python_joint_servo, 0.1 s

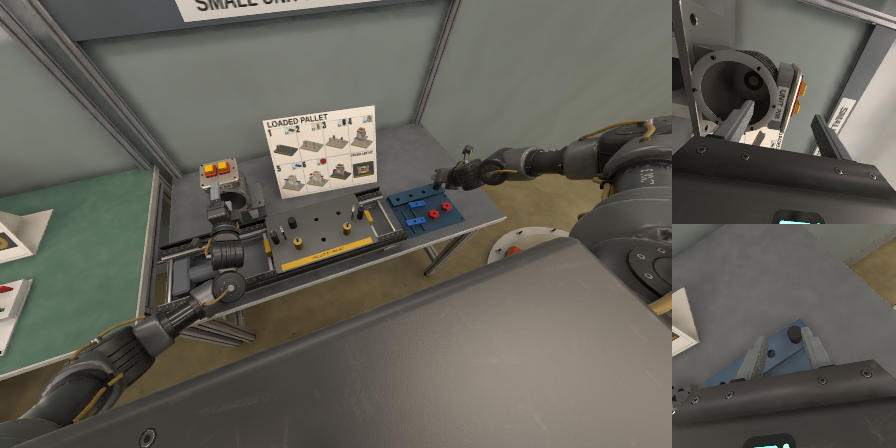R joints 77 69 -121 87 -11 -28 -59, 559 -612 110, 62 -26 -74, -39 -92 0, 48. L joints 31 22 -76 91 63 -29 -66, 646 156 211, 100 -1 1, -1 0 100, 81. Torso joints 838. Base. Camera 116 -24 740, 51 -18 -84, -34 -94 0
right.servo_j([1.337, 1.203, -2.120, 1.517, -0.188, -0.497, -1.024])
right.gripper.move(0.048)
left.servo_j([0.546, 0.384, -1.318, 1.595, 1.099, -0.504, -1.151])
left.gripper.move(0.081)
torso.move(0.838)
base.move(0.000, 0.000, 0.000)

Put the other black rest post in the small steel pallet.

right.servo_j([1.291, 1.179, -2.121, 1.452, -0.153, -0.477, -1.004])
left.servo_j([0.545, 0.384, -1.318, 1.596, 1.100, -0.502, -1.151])
